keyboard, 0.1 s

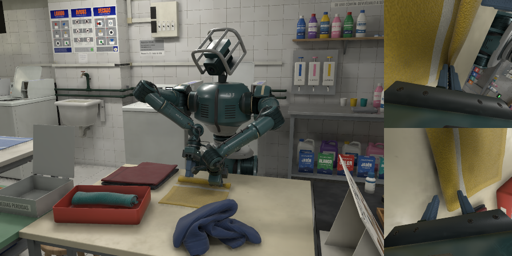R -21 543 1458, -15 90 -41, -29 -44 -85, 44. L 112 548 1368, 20 74 64, 22 -67 71, 4. Base. Camera 1397, 0 22 98, 100 2 0

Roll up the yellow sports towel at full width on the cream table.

R> f3 s1 i1 x13 L> x4
